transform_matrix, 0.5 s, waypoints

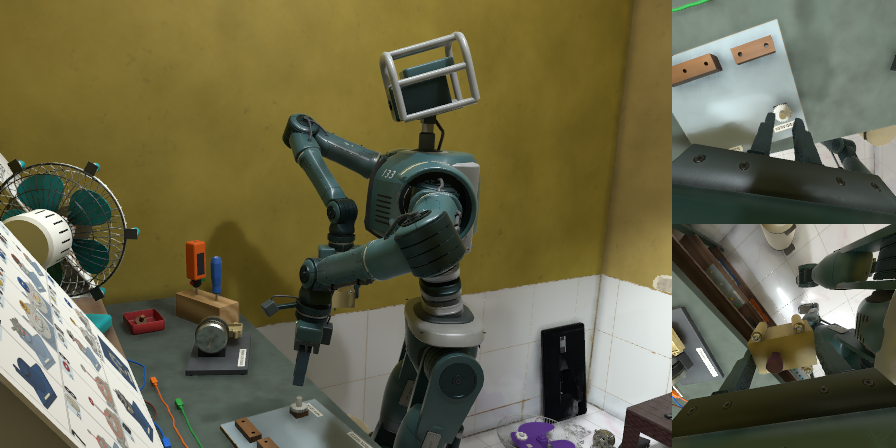R 221 -37 991, 0 0 -100, -100 -9 0, 73. L 307 307 932, 17 0 -99, 1 -100 1, 26. Base. Camera 271 1369 1440, -3 -98 -19, -100 2 3
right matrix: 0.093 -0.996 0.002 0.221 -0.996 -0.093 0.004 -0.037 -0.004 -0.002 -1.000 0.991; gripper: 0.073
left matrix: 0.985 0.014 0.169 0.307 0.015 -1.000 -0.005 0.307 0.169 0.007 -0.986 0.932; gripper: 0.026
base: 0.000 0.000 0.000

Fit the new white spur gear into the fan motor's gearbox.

right matrix: 0.093 -0.996 0.002 0.221 -0.996 -0.093 0.004 -0.037 -0.004 -0.002 -1.000 0.992; gripper: 0.063
left matrix: 0.985 0.015 0.170 0.307 0.016 -1.000 -0.005 0.307 0.170 0.008 -0.985 0.883
